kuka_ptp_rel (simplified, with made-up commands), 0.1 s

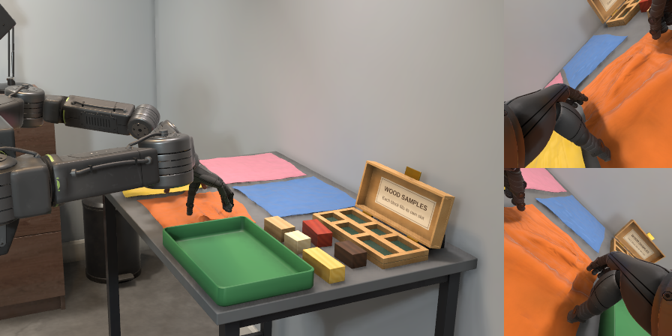R joints 91 -2 -98 72 -126 79 -92, 591 94 840, 2 -1 -100, 99 -15 2, 74, tips 12 -4 104, 18 83 105, 4 83 105, -11 83 102, -23 81 89. L joints 87 56 -94 92 66 -51 37, 618 276 834, 2 0 -100, -99 14 -2, 81, tips 12 10 103, 17 -88 105, 3 -90 105, -11 -90 102, -24 -88 86. Torso joints 594. Base. Camera -97 -1324 1412, 47 83 -29, 87 -49 2

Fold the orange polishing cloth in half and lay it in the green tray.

R: PTP_REL {A1 -0.20, A2 -0.06, A3 -0.16, A4 -0.04, A5 -0.17, A6 -0.14, A7 0.17}
R: GRIP(74.3)
L: PTP_REL {A1 -0.18, A2 -0.04, A3 -0.07, A4 -0.03, A5 -0.24, A6 0.23, A7 -0.15}
